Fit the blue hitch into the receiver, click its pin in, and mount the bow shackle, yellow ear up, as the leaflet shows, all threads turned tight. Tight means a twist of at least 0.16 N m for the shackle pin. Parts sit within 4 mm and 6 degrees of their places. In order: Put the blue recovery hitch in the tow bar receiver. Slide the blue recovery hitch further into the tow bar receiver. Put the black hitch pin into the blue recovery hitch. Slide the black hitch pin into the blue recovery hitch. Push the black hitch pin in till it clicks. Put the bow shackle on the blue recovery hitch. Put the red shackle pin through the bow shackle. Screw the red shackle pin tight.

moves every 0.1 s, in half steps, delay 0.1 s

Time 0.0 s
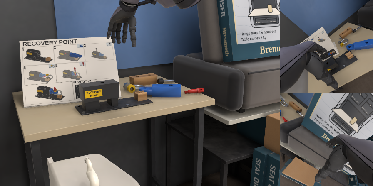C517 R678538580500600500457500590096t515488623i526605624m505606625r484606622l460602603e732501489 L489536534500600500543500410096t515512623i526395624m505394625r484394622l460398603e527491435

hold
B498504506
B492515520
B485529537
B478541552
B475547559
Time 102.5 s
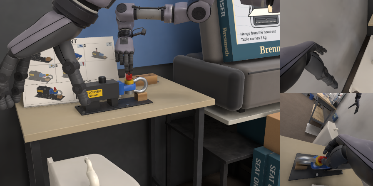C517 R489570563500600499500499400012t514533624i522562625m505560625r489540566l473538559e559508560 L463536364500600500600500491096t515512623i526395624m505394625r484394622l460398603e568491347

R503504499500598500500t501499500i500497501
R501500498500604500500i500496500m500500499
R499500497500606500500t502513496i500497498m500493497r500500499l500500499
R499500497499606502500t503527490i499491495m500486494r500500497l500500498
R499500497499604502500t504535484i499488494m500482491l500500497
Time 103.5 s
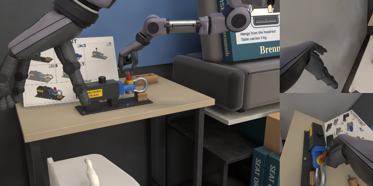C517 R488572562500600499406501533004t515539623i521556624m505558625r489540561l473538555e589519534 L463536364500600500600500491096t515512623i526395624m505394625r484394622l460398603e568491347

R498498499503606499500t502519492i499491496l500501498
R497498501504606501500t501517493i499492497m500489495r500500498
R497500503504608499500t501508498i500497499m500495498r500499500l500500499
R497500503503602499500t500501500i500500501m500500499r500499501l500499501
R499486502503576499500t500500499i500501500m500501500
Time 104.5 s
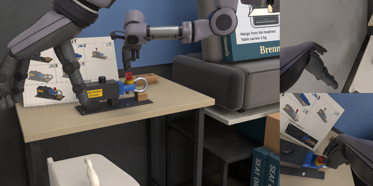C517 R487568562500600499473501596008t515536623i521558624m505560625r489540559l473537554e574520519 L463536364500600500600500491096t515512623i526395624m505394625r484394622l460398603e568491347

R503498499500396500500t500495501r500500505l500500504
R502498501499394502500r500500504l500500503
R502498501499394504500i500501500l500500502
R502498501497394501500
R502498501497394501500r500500501
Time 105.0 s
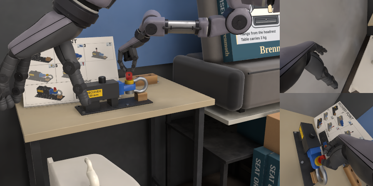C517 R488568562501600501405501532018t515530624i522563625m505564625r489540565l473537559e590518536 L463536364500600500600500491096t515512623i526395624m505394625r484394622l460398603e568491347

R502498501497394501500
R504498501497396501500
R501498503496396501500
R501498503496396499500
R501496504498394499500i500501500m500499500
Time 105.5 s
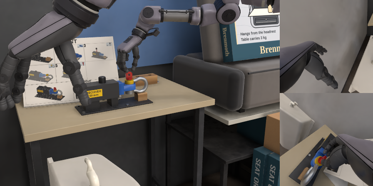C517 R489568562500600501427501432018t515530624i522563625m505564625r489540566l473537559e581509564 L463537364500600500600500491096t515512623i526395624m505394625r484394622l460398603e568491347

R499496502498394499500i500500501
R499498502498398499500t501507499i500498500m500497499r500500499l500500499
R500498500496426499500t500502500i500499500m500498500r500500501l500501500
R500498500499468497500t500503499i500498499r500500501
Rt501508498i500495499m500495499r500500498l500500499
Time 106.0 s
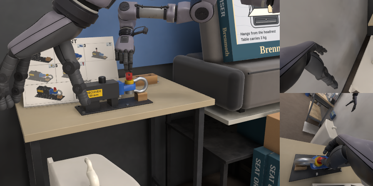C517 R489568563499600500497500400013t515534624i522562625m505561625r489540566l473538559e561508562 L463536364500600500600500491096t515512623i526395624m505394625r484394622l460398603e568491347

Rt500499500i500499500m500501500r500500499l500499500
Rt500497501i500502501m500500501
R500512500t499497502i500500501m500498501r500500501l500500501
R500528500500502500500t500502501i500497500m500496500r500500501
R498524499500532500500i499495500
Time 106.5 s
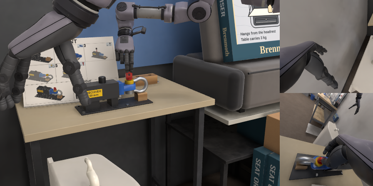C517 R489570563500600500501500400012t515533625i522561626m505559626r489540565l473537559e559508560 L463536364500600500600500491096t515512623i526395624m505394625r484394622l460398603e568491347

R499510497500572500500t501508497i500497499m500497498
R503504499500598500500t501510497i500498499m500496498r500500498l500500498
R501502496500606500500t502512496i500496498m500493497r500500497
R500502494499606502500t502511497i500496499m500492497l500500497
R499500496499606502500t502512497i500496499m500491497r500500497
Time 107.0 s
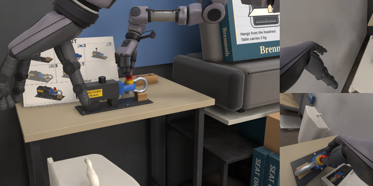C517 R489572563501600501432501426006t515536624i521556624m505558625r489540564l473538558e581510562 L463536364500600500600500491096t515512623i526395624m505394625r484394622l460398603e568491347

R499500496499604502500t502513496i500496499r500500497l500500498
R499502496501604503500t502514495i500495498l500500498
R497502497501606503500t502515495i500494498m500491496r500501498l500500498
R497500497502608501500r500501498l500500498
R499500497502604501500t501513495r500501497l500501498
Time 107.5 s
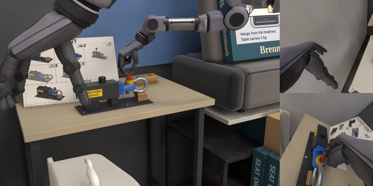C517 R488572562501600499400501506004t515537624i521556624m505557625r489540560l473538555e590516544 L463537364500600500600500491096t515512623i526395624m505394625r484394622l460398603e568491347

R496502499502604501500t501512496i500495498m500493497l500501498
R498502499502606501500t501510496r500501498l500501498
R498500499503604499500t501509497i500496499m500494498
R498500499503606499500t501504499i500498500m500497499
R497500501503604499500t500501500i500501500m500500499r500499501l500500501
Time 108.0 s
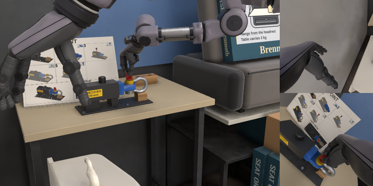C517 R487572563500600499457501590005t515537624i521556625m505557626r488542557l473539552e575520520 L463536364500600500600500491096t515512623i526395624m505394625r484394622l460398603e568491347

R499488502503574499500t500499500m500501500
R500472500i500501500
R501474498500476500500i500502500m500500499
R501488498500428500500t500499500i500503500m500501499
R504500499500404500500t500495500i501506500m500505499r500500503l500499503
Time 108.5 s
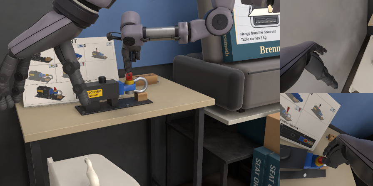C517 R487568563500600500483500598008t515536624i521558625m505559625r488541558l473539553e573520519 L463536364500600500600500491096t515512623i526395624m505394625r484394622l460398603e568491347

R504500499500396500500m500505500r500499505l500499504
R501498498500394500500i500504501m500503500r500499506l500499505
R503498499499396502500t500498500r500499505
R504498501499396502500r500500503l500500503
R504500501497394501500
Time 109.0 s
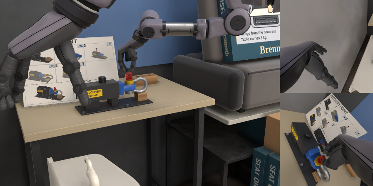C517 R488568562501600501409501542018t515531624i522564625m505564625r489540565l473538558e590518536 L463536364500600500600500491096t515512623i526395624m505394625r484394622l460398603e568491347

R502498501497392501500r500500501
R502498501497394501500
R502498501497396501500
R501498503496396501500
R501496504496394499500
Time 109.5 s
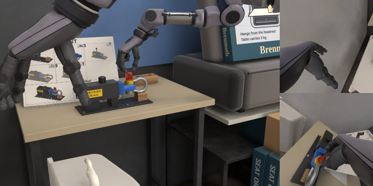C517 R489569562500600501415501447019t515530624i522564625m505564625r489540566l473538560e585510562 L463536364500600500600500491096t515512623i526395624m505394625r484394622l460398603e568491347

R501496504498396499500i500499500
R499498502498396499500t500503500i500495500m500496500
R499500502498396499500t500504500m500495500
R500510500498426499500i499494500
R500528500499468497500t500504500i499494500m500495500
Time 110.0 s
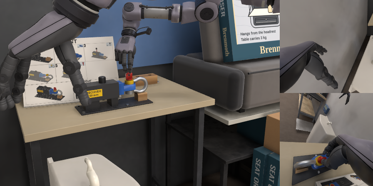C517 R489568563499600501486501401013t515532624i522560626m505561625r489540566l473538560e565508563 L463536364500600500600500491096t515512623i526395624m505394625r484394622l460398603e568491347

R502530501499524497500t500504500i499494500m500495500
R501514498501572498500t501499500i499494500m500499500
R503504499501596498500t502510497i500495498m500495497r500500499l500500499
R501502498500606500500t504524490i499489494m500488493r500500497l500500498
R501500498499606502500t506538481i499484491m500481490l500500497
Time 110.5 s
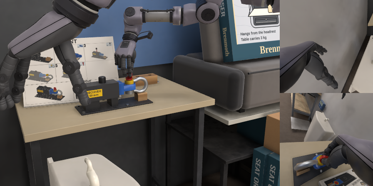C517 R489573563501600500449501414007t514534624i521553626m505559625r489540566l473538559e576510562 L463536364500600500600500491096t515512623i526395624m505394625r484394622l460398603e568491347

R499500496499606502500t506538480i499482491m500481490r500500497
R497500495499606502500t505536481i498481491r500500497l500500498
R497498497501606503500l500500498
R499498497501604503500i498480490r500500497l500500498
R497498497502606501500r500501497l500500498
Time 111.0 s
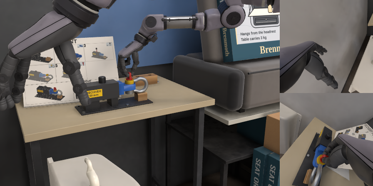C517 R488573562501600499401501485003t514537623i521554625m505557625r489540561l473538556e590515550 L463536364500600500600500491096t515512623i526395624m505394625r484394622l460398603e568491347

R496500499502604501500
R496500499502606501500r500501498l500501498
R496498499502602501500
R496498501502598501500r500501498l500501498
R497498501503592499500
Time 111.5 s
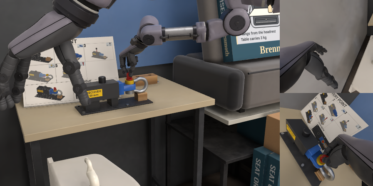C517 R488573562500600499431501573003t514537623i521554625m505557625r488541558l473538553e584520525 L463536364500600500600500491096t515512623i526395624m505394625r484394622l460398603e568491347

R497498501503584499500
R497500501502576501500t508536481i499482491r500501499l500501499
R500500500500572500500
R500500500500556500500i499484492m500479488
R503500499501536498500t512536481i499485493m500478488
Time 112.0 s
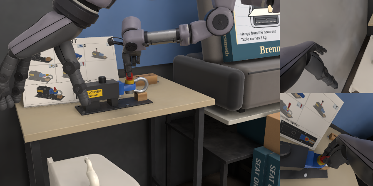C517 R487573563499600500500500600004t510537623i521551624m505560626r488542556l472540551e567519518 L463536364500600500600500491096t515512623i526395624m505394625r484394622l460398603e568491347

R503500499499524497500
R500500500500496500500t514537480i499487493m500477487
hold
R503500499
hold
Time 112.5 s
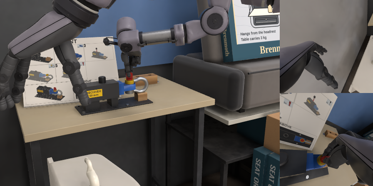C517 R487573563499600501511499599004t510537623i521551624m505560626r488543556l472540551e564518518 L463536364500600500600500491096t515512623i526395624m505394625r484394622l460398603e568491347

Rt514537480
hold
R500500500498508499500
R500500500496514499500t515537479
R500500500496514499500
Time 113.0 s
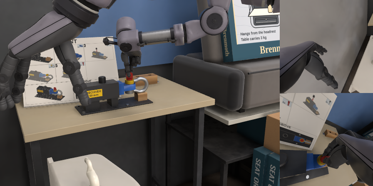C517 R487573563499600501514499599004t510536623i521551624m505560626r488543556l472540551e564518518 L463536364500600500600500491096t515512623i526395624m505394625r484394622l460398603e568491347

R500500500499514497500
R500500500499514497500t516538479i499487494m500477487
R501500498498512499500
R503500499
Rt518539479i499489495m500478488
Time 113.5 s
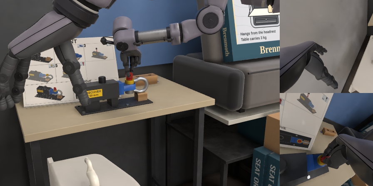C517 R487573563500600500523500597004t509536624i521550624m505560626r488543556l472540551e560518519 L463536364500600500600500491096t515512623i526395624m505394625r484394622l460398603e568491347

hold
hold
R501502496498462499500t518539478m500477487
R502502494498418499500
R506500494500402500500
R504500493500404500500i499483492
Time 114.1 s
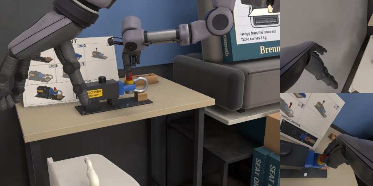C517 R487573563500600500483501599004t516537624i521554625m505557624r488543556l472540551e569519519 L463537364500600500600500491096t515512623i526395624m505394625r484394622l460398603e568491347

R504500493499414502500t509536479i498480490m500482489
R503500490497430501500
R502500492497454501500t504534481i498477489m500486492
R502500492499470502500
R500500494499484502500t501534481i498476488m500489493
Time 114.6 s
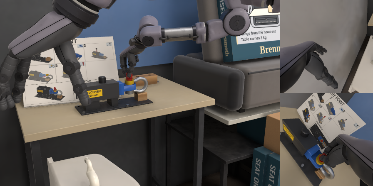C517 R488573562500600500427500569001t523539623i521557626m505552622r488543556l472540551e584520525 L463537365500600500600500491096t515512623i526395624m505394625r484394622l460398603e568491347

Rt500525488i498481492m500492495
R500502494t500509497i499493498m500497499
R500502494498500499500t500499500i500499500m500501500
Ri500501500
R500502494t500499500m500501500
R500500494t500499500i500499499m500501500
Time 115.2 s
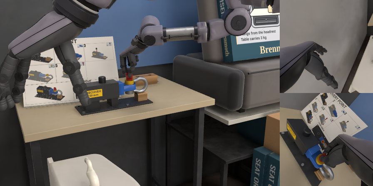C517 R488573562500600500425500566004t523537623i522560627m505553623r488543556l472540551e586519526 L463537364500600500600500491096t515512623i526395624m505394625r484394622l460398603e568491347

R499496496t500497500i500501499m500503500
R499484496t498493500i500505498m500508500r500499503l500499502
R501470498t495490501i501508498m500514501r500498506l500499504
R513456506t494488501i501511498m500516501r500498508l500499504
R527446515t495487501i501511500m500514502l500499505
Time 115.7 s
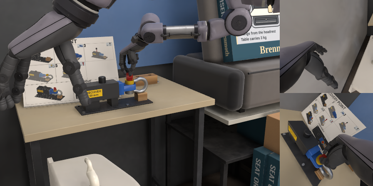C517 R488570561500600500424500566017t521531623i522566625m505562623r488541558l473539553e586519526 L463536364500600500600500491096t515512623i526395624m505394625r484394622l460398603e568491347

R542442521t496489500i501508500m500510501r500499504l500499504
R549442525i500504501m500505501r500500503l500499504
R547448525
R536458519r500500501
R524472511
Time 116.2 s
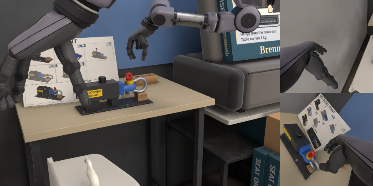C517 R500554567500600500424500565045t515517624i523577625m505577625r489540566l473537559e599516537 L463537364500600500600500491096t515512623i526395624m505394625r484394622l460398603e568491347

R515482507
R508492502
R504498501
hold
hold
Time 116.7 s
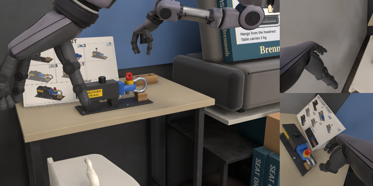C517 R503550568500600500424500565045t515517624i523577625m505577625r489540566l473538560e602515540 L463536364500600500600500491096t515512623i526395624m505394625r484394622l460398603e568491347

hold
hold
hold
hold
hold
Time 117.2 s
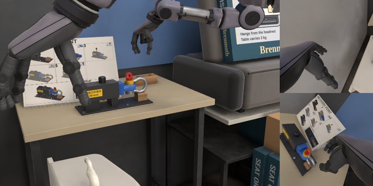C517 R503550568500600500424500566045t515517624i523577625m505577625r489540566l473538560e602515540 L463536364500600500600500491096t515512623i526395624m505394625r484394622l460398603e568491347

hold
hold
